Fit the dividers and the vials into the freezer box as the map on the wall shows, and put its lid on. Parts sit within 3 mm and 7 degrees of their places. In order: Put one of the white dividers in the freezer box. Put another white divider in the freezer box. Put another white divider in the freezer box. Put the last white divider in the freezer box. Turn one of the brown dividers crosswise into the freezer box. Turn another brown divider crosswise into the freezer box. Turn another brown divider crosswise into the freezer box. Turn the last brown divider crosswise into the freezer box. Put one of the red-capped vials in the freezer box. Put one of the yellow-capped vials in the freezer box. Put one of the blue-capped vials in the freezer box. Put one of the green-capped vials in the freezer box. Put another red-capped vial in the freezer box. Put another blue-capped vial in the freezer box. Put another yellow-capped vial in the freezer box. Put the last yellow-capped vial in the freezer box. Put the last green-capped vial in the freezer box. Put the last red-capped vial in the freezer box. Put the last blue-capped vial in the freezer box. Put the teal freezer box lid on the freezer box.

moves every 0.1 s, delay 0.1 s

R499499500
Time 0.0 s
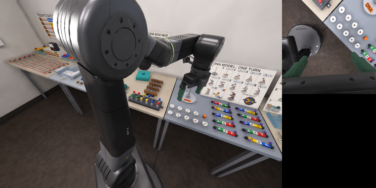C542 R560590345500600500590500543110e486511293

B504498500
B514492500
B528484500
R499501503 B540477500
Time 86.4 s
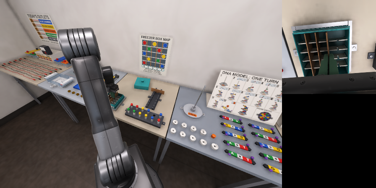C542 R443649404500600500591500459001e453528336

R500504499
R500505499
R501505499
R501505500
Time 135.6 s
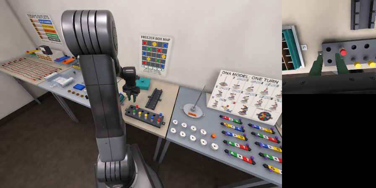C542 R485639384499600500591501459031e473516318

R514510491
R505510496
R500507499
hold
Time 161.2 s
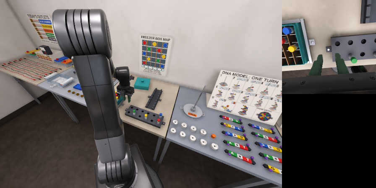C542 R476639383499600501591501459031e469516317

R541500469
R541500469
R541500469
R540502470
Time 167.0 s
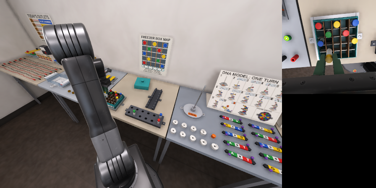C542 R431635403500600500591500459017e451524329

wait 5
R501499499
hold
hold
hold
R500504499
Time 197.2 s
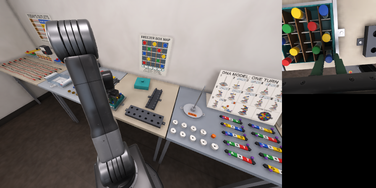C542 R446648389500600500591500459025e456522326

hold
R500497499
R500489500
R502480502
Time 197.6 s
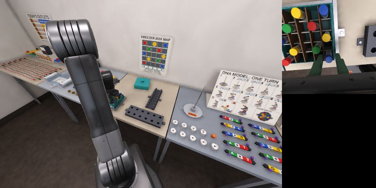C542 R446648389500600500591500459031e456522326

R511476513501499500500
R520478525500498500500
R527486535500497500500
R531494540500496500521
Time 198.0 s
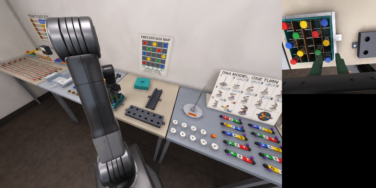C542 R451639395500600500592500460031e460520325

R532498542500496500500
R532499541500497500500
R532499541501497500500
R532499541501497499500
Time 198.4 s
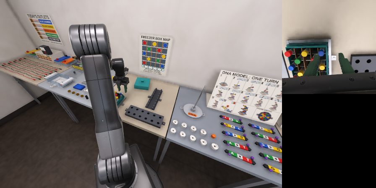C542 R464637413500600500594500465052e464526337

R531500540500497499500
R531500541500496500500
R531499541501496500500
R531499541501497500500
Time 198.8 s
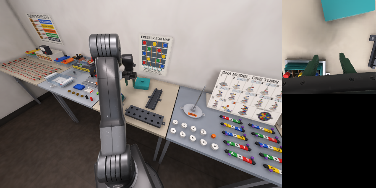C542 R478637431500600499596500470052e469535350

R531499540501497500500
R532499540501497499500
R531500540500496499500
R528501538500496500500
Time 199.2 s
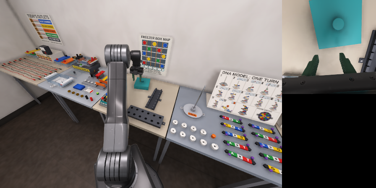C542 R491637448500600500597500475052e476548363

R523503530
R516504521501499500500
R508506511
R502507503
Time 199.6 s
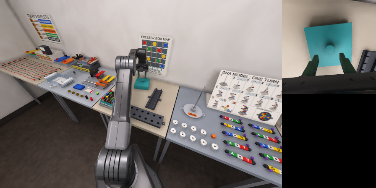C542 R503639464500600499598500479052e481565375

R500504499
hold
hold
R499499499
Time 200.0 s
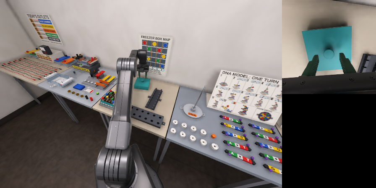C542 R504641465500600500598500479052e482567376

hold
hold
R499498498
R498498498
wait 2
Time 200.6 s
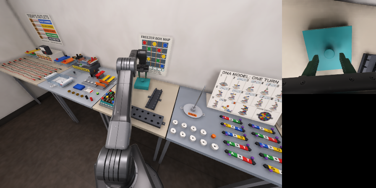C542 R503641465500600500598500479052e481566376

hold
R500504498500499500500
R500509497
R500515497
R500517498
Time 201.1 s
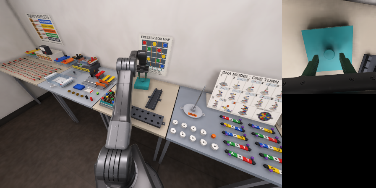C542 R503643464500600500598500480052e481566376

R500516499
R500510499
R499505498
hold
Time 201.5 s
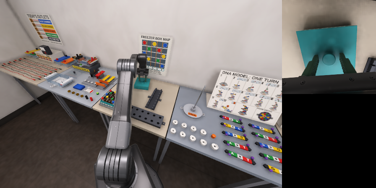C542 R503650464500600500598500480052e481568377

hold
R500498499500500500460
R500498499500500500460
R500499499500500500460
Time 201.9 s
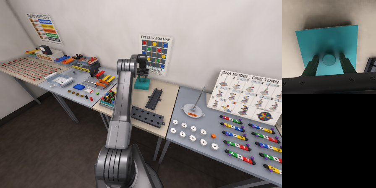C542 R503651464500600500598500480052e481568377

hold
R499499499500500500463
hold
R500498499
R500490499
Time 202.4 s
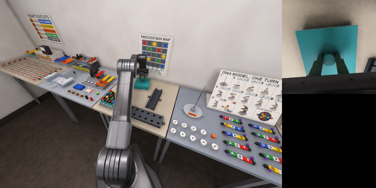C542 R503651464500600500598500480031e481569377

R500480498
R499465498
R497455497
R487456487501501500500
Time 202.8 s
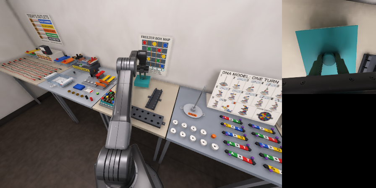C542 R503640464500600500598500480031e481566375

R475466476501503500500
R466479468500504499500
R462491464499504500500
R460497462499504500500
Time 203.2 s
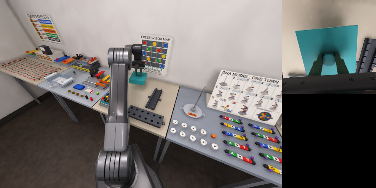C542 R492628453500600500597500476031e476551366

R459498462500504500500
R459499462500504500500
R460499462500503500500
R460498462500503501500
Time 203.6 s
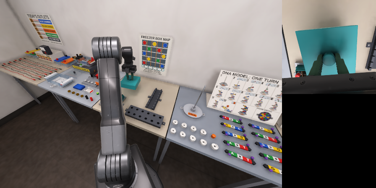C542 R474628437501600500595499470031e468537352

R459498462500504501500
R459499462499504500500
R460499463499504500500
R461500463500504500500
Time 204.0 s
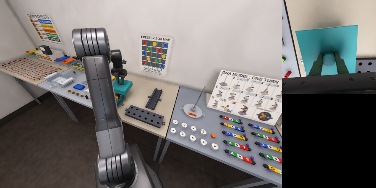C542 R458628423500600500594500465031e461528339

R463501464500504500500
R469503471500503501500
R478505480500502501500
R489506489
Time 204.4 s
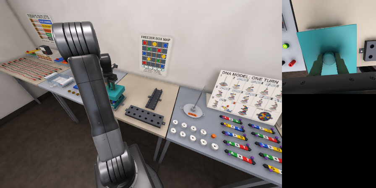C542 R443629408500600500592500460030e457523329

R497507496
hold
hold
hold
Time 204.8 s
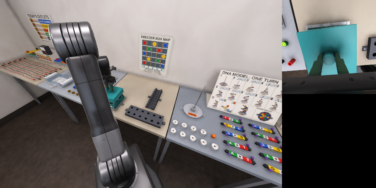C542 R440632406500600500591500459030e455523329

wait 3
R501500499
R501500500
hold
hold
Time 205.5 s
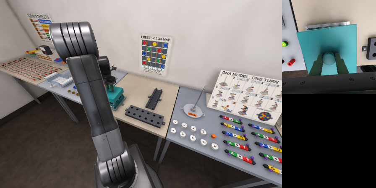C542 R440632406500600500591500459030e455523329

hold
R500499499500502500500
R499501499500504500500
R499503500500504500500
R499504500
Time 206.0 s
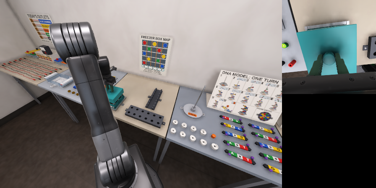C542 R440632406500600500590500456030e455523329

R500504499500501500500
R500504499
R500504499
R500504499
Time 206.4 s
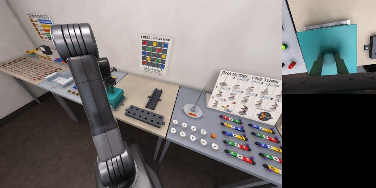C542 R439635406500600500589500454030e454524330

R500505499
R500505499
R501504499
R501504499
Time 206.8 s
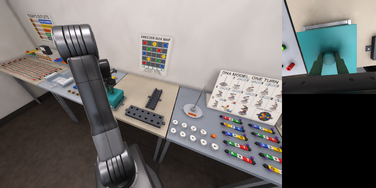C542 R439637406500600500589500454030e454525332

R500505499
R500505499
R500504499
R501504499
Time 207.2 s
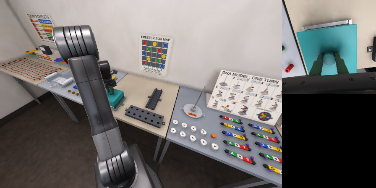C542 R439640406500600500589500454030e453526333

R501505499
R501507499
R500499500500500500500
R500497499500500499500
